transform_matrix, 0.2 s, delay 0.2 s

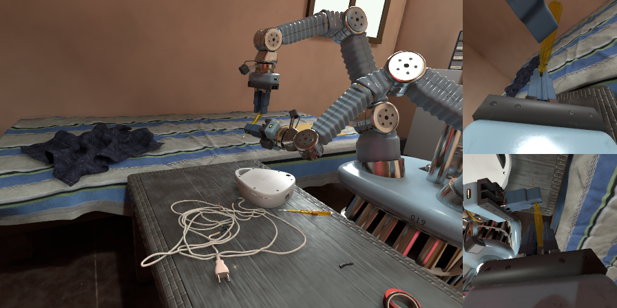R 450 -366 607, 0 0 -100, 34 -94 0, 17. L 500 -349 546, 34 -94 0, -61 -22 -76, 4. Camera 964 404 763, -44 -83 -33, -89 45 6
right matrix: 0.940 0.340 0.001 0.450 0.340 -0.940 0.003 -0.366 0.002 -0.002 -1.000 0.607; gripper: 0.017
left matrix: -0.716 -0.609 0.343 0.500 -0.264 -0.219 -0.939 -0.349 0.647 -0.763 -0.004 0.546; gripper: 0.004

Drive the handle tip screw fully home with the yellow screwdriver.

right matrix: 0.940 0.340 0.001 0.449 0.340 -0.940 0.003 -0.366 0.002 -0.002 -1.000 0.607; gripper: 0.038
left matrix: -0.721 -0.603 0.342 0.500 -0.262 -0.220 -0.940 -0.349 0.641 -0.767 0.001 0.546; gripper: 0.000
